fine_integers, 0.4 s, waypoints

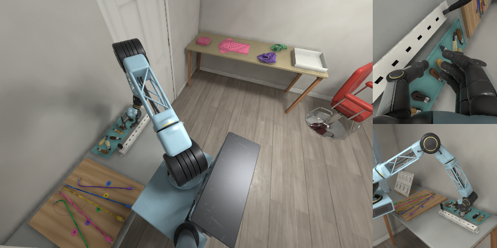R 692 -152 64, 17 67 -72, 49 58 65, 28, tips 0 -26 175, 30 25 178, 0 25 178, -30 24 178. Base. Camera -25 140 969, 28 -50 -82, -87 -49 0
69220,-15160,6445,-8397,-27658,-11551,2785,0,-2644,17546,3034,2478,17764,0,2471,17775,-3034,2435,17790,0,0,0

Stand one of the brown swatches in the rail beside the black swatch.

73774,-19128,5831,-3711,-30409,-6418,2790,0,-2645,17538,3034,2482,17759,0,2476,17770,-3034,2440,17785,1,0,3
